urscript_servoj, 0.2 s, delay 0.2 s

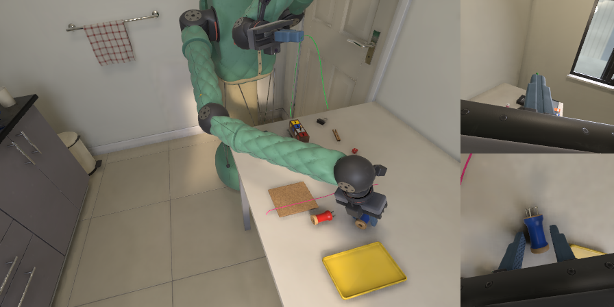R joints 69 9 -55 51 -113 81 -87, 1050 24 26, 12 36 -93, 85 45 29, 40. L joints 135 4 -125 110 -145 97 -55, 802 -104 471, 95 25 16, 26 -97 0, 0. Torso joints 600. Camera 1303 -389 647, -72 14 -68, 28 96 -10
servoj([1.1979, 0.1519, -0.9582, 0.8960, -1.9746, 1.4132, -1.5223]) # right
rq_move(162) # right
servoj([2.3546, 0.0658, -2.1814, 1.9118, -2.5298, 1.6972, -0.9549]) # left
rq_move(255) # left
set_torso([0.600])

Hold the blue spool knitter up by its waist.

servoj([1.1989, 0.1503, -0.9578, 0.8925, -1.9737, 1.4133, -1.5237]) # right
rq_move(255) # right
rq_move(254) # left
